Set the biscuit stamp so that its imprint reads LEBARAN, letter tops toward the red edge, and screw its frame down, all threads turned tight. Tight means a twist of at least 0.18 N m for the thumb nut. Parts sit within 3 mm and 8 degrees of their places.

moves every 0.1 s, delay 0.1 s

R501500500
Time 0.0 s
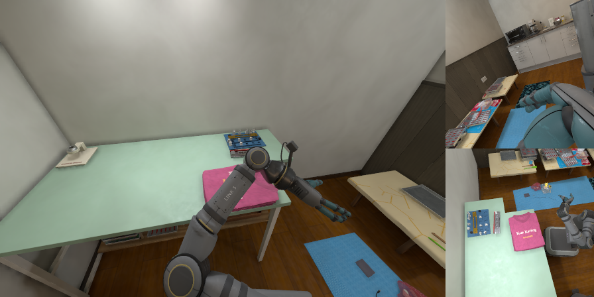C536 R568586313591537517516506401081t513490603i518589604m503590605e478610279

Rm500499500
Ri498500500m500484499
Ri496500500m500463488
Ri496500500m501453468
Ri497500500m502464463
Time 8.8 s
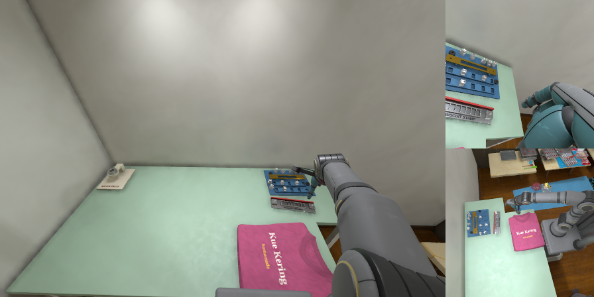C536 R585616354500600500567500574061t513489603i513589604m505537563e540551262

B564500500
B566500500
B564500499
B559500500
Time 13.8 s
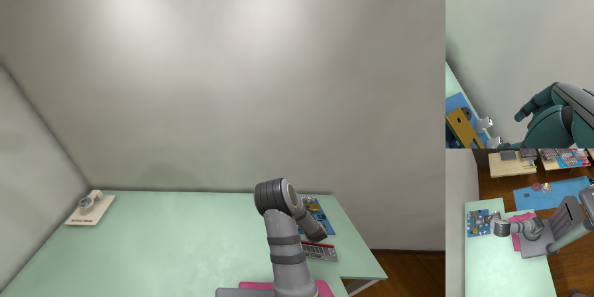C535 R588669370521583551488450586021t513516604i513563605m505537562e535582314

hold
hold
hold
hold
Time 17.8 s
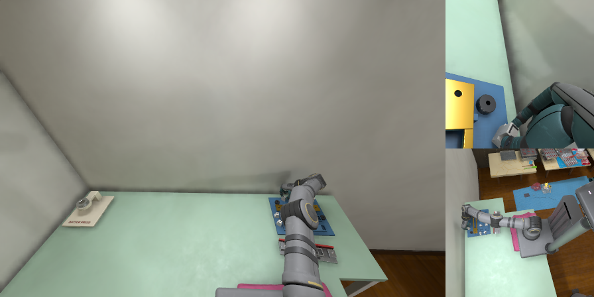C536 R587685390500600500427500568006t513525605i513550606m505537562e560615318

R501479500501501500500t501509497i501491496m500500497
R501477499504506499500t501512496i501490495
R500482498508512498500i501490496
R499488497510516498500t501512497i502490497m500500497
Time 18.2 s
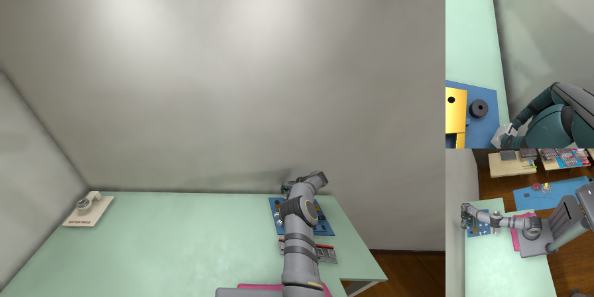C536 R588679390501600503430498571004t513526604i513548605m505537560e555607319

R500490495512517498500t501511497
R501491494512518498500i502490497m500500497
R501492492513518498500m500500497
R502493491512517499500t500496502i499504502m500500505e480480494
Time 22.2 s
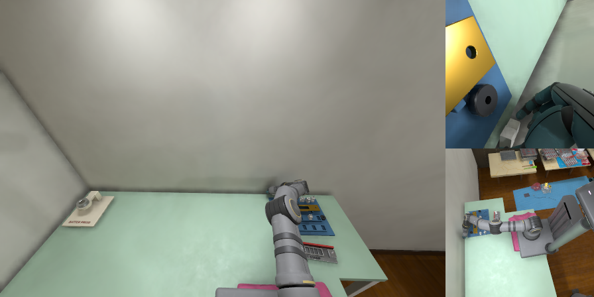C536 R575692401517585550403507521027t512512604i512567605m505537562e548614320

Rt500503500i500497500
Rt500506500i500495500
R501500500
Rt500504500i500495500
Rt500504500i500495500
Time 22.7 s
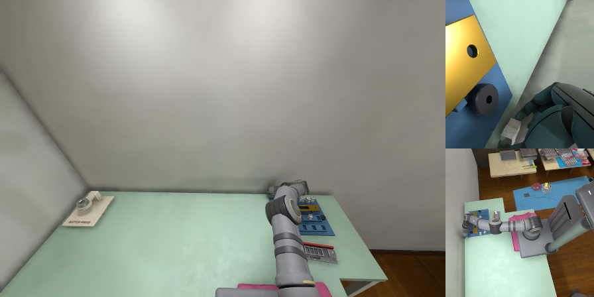C536 R575692401517585550403507521020t512517604i512563605m505537562e548614320

R500499500
Rt500504500i500495500
Rt500501500i500498500
Rt500505499i501494499m500500498
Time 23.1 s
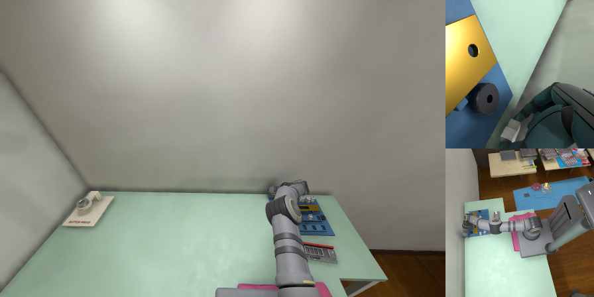C536 R575692401517585550403507521016t513519605i512559606m505537562e548614320

Rt500507498i501492498m500500497
Rt500509498i501491498
Rt501509498m500500497
hold
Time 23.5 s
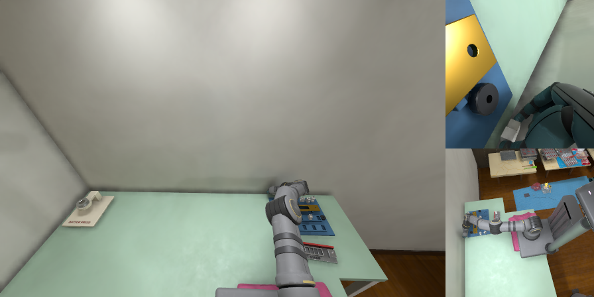C536 R575692401517585550403507521015t512520604i513558605m505537559e548614320

Rm500500497
hold
hold
R500498499t501509498i502491498m500500498
R500495497m500500498
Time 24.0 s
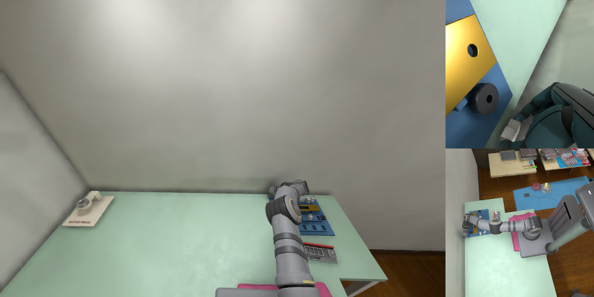C536 R575692401517585550403507521015t513520604i513558605m505537556e548614320

R500489494i501490498m500500498
R499484489m500501498e489486501
R493480483501499501500
R484479477501498501500
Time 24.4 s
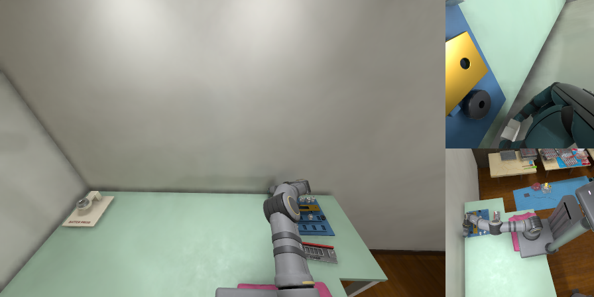C536 R574686397517584551402506521015t513520604i513558605m505538553e544609320

R472483472501497501500
R461489469501497501500
R454494467501497502500
R451496467502497502500e465474485
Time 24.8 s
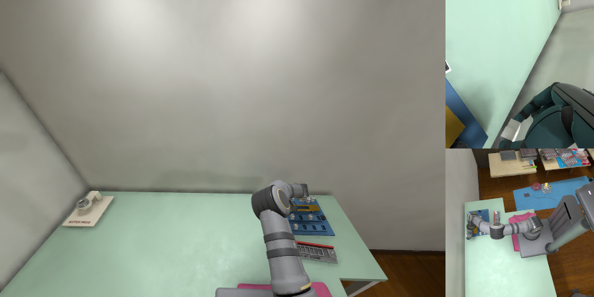C536 R561681386514583553402505518016t513520604i512558605m505538553e532596317

R451498467502497502500e466476482
R451498468501497501500e468478481
R452499469501497501500e472479479
R454502470501497501500e476482480
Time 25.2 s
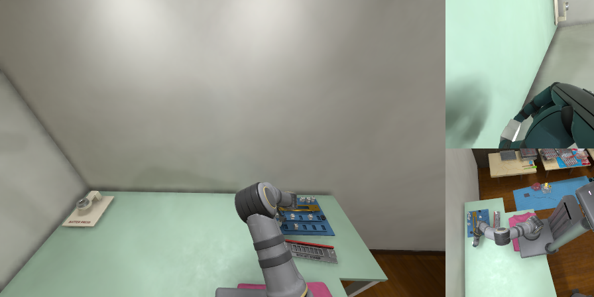C536 R543680374510582556401503514016t513520604i512558605m505538553e520587309

R462510475501497502500e482492487
R472516481501497502500
R485520490
R494519496501498501500
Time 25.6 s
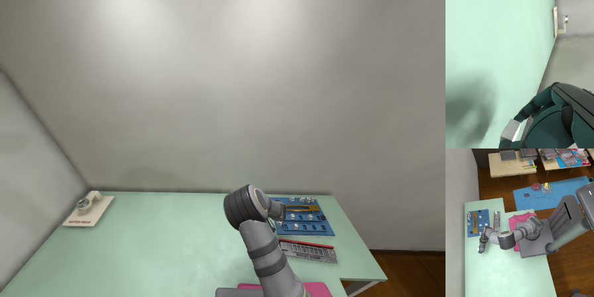C535 R532684369507581558401501512016t513520604i512558605m505538553e515585309

R500513499
hold
R501501500
hold
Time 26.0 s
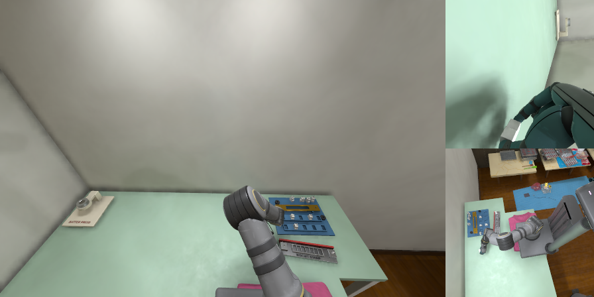C536 R530689366506581558401500510016t513520604i512558605m505538553e515589308

hold
R501501500
R501503501
R501504501
R500504500
R500504500
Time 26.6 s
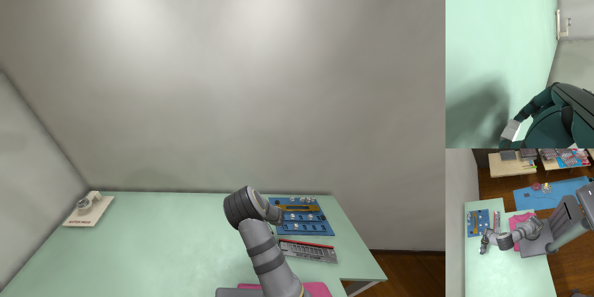C535 R531688369506581558401500511016t513520604i512558605m505538553e515588311

R500503500
R501502500
R501502500
R501502500
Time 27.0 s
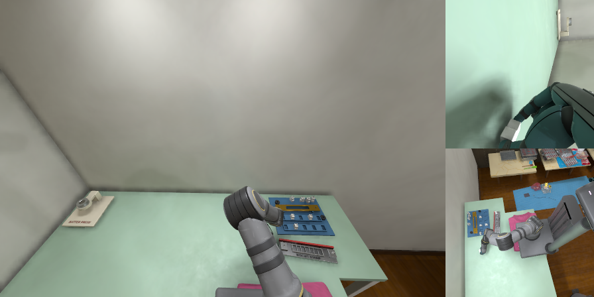C535 R531690369506581558401500511016t513520604i512558605m505538553e515589311

hold
hold
Rt500507499i501492498
Rt500502500i500497500
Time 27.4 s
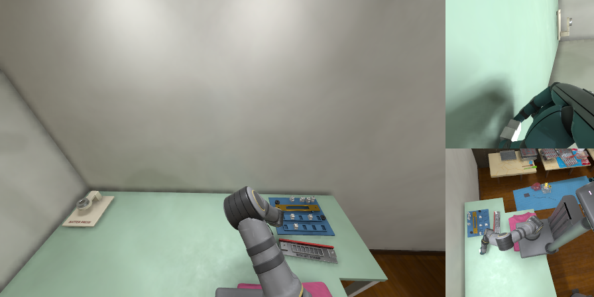C535 R531690369506581558401500511016t513520604i512558605m505538553e515590312

Rt500499500i500501500
Rt500499500i500502500
Rt500498500i500502500
Rt500498500i500502500
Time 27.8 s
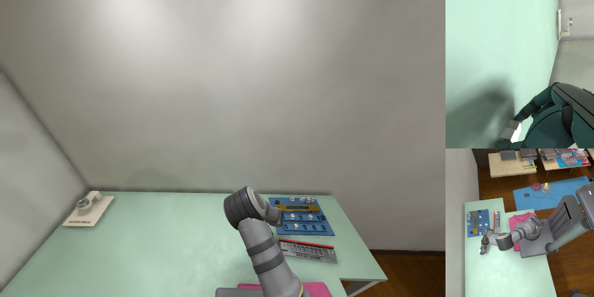C535 R531690369506581558401500511018t512518604i512560605m505538553e515590312

Rt500496500i500503500
Rt500497500i500504500m500499503
Rm500499506
Rm500498506
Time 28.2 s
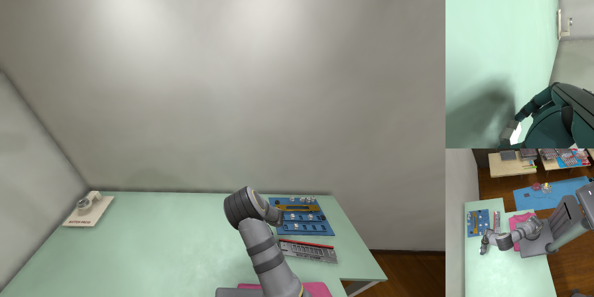C535 R531690369506581558401500511023t512515604i512564605m505537555e515590312

Rm500500505
Rm500500504
hold
hold
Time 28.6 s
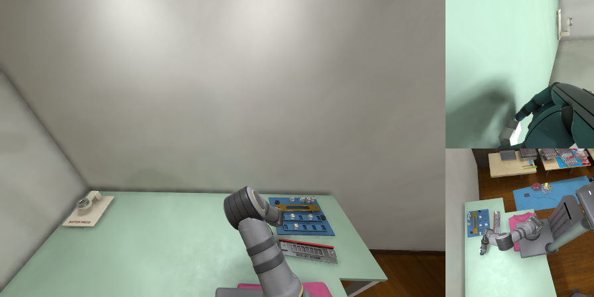C535 R531690369506581558401500511023t512514604i512565605m505536561e515590312

R500498500
R500491500500501500500
R500483500500504500500
R500485500500510500500
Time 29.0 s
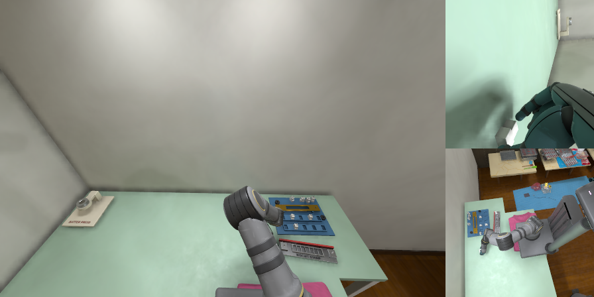C536 R531690367507581558401500511023t512514604i512565605m505536562e515590309

R499491500500516500500
R498496500500520500500e489490487
R498497501500521501500e487491486
R499498501500522501500
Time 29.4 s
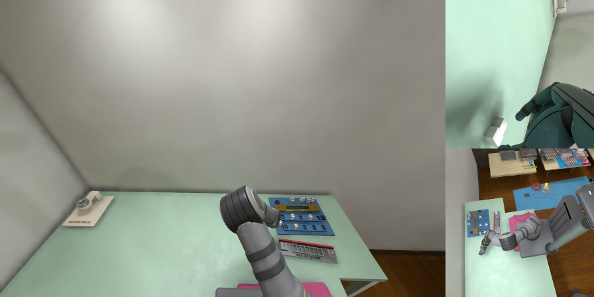C535 R531685369520581555406500535023t512514604i512565605m505536562e512583305

R499498501500522500500
R498498501500522500500
R498497502500521500500
R498498502500521500500
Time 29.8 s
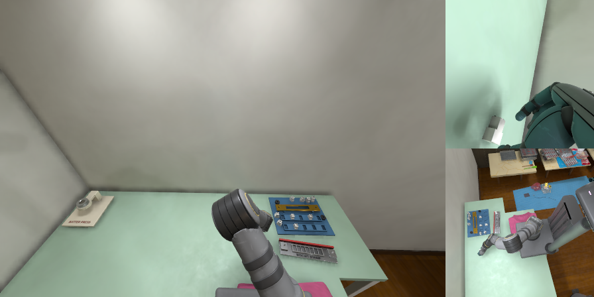C535 R531684369535581547420499560024t512514604i512565605m505536562e508580300

R498498502499521500500
R498499502500522500500
R498499503500522500500
R498500503500521500500
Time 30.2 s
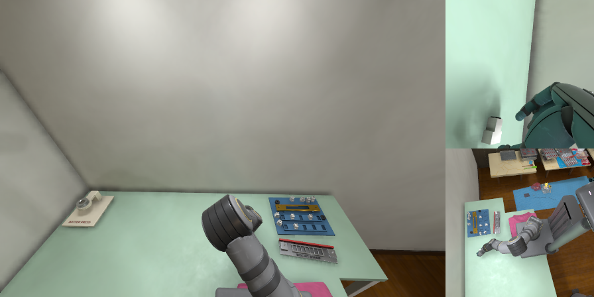C535 R530683370545581537437500578024t512514604i512565605m505536562e504579297

R499500503500521500500
R499500503500521500500
R499500503500522500500
R499499503500522500500
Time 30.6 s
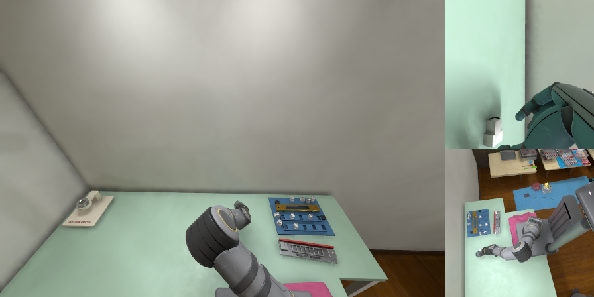C535 R530684370554582521464500593024t512514604i512565605m505536562e494585290

R499499503500522500500
R499500503500521500500
R499500503500521500500
R500500503500521500500
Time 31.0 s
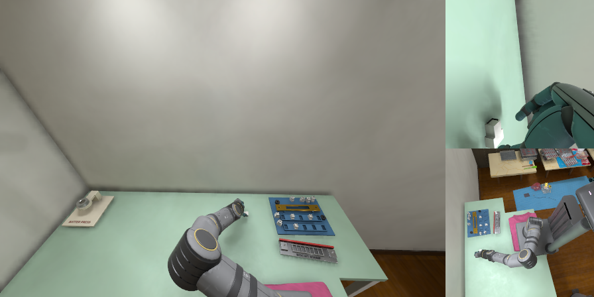C535 R529684371557582505492500600024t512514604i512565605m505536562e485596284

R500499502500520500500
R500500501500514500500
hold
hold
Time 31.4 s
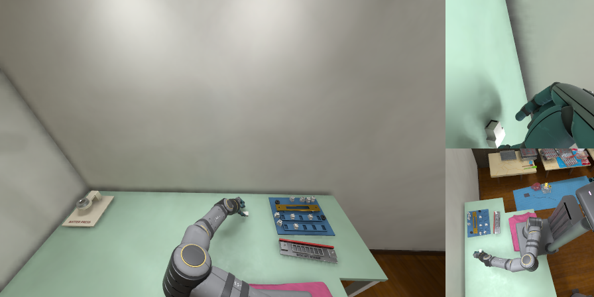C535 R529684371557582494511500599024t512514604i512565605m505536562e482605282

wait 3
R502500501
R503500501
hold
hold
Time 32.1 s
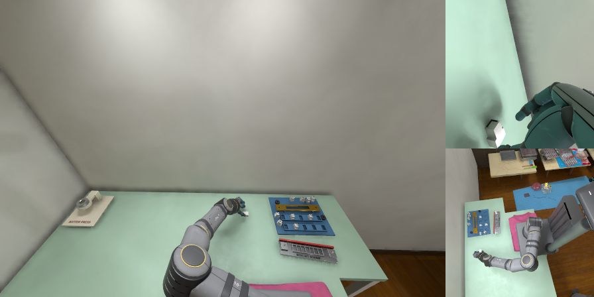C535 R529684371557582494511500599024t512514604i512565605m505536562e482605283

hold
R502507500500501500500
R503514501
R503518501500502500500
